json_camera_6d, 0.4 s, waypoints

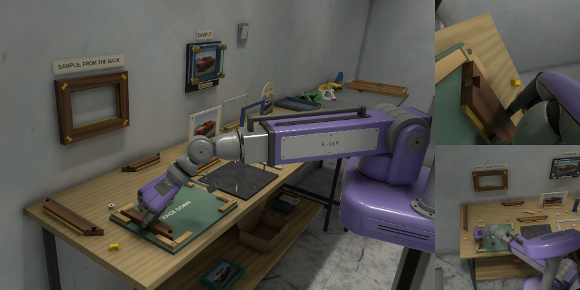R -176 196 949, -40 69 60, -58 32 -75, 11, tips 15 24 122, 15 68 123, 7 33 70, -8 29 64, -17 31 56. Base. Camera 578, 6 -93 -37
{"arm": {"position": [-0.176, 0.196, 0.949], "rotation": [0.714, 0.644, -0.275, -0.578, 0.321, -0.750], "gripper": 0.011, "thumb": [0.015, 0.024, 0.122], "index": [0.015, 0.068, 0.123], "middle": [0.007, 0.033, 0.070], "ring": [-0.008, 0.029, 0.064], "little": [-0.017, 0.031, 0.056]}, "base": [0.000, 0.000, 0.000]}

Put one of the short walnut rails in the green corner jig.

{"arm": {"position": [-0.177, 0.197, 0.950], "rotation": [0.714, 0.644, -0.274, -0.578, 0.321, -0.750], "gripper": 0.016, "thumb": [0.014, 0.020, 0.122], "index": [0.015, 0.072, 0.123], "middle": [0.007, 0.033, 0.070], "ring": [-0.007, 0.029, 0.064], "little": [-0.017, 0.031, 0.055]}, "base": [0.000, 0.000, 0.000]}
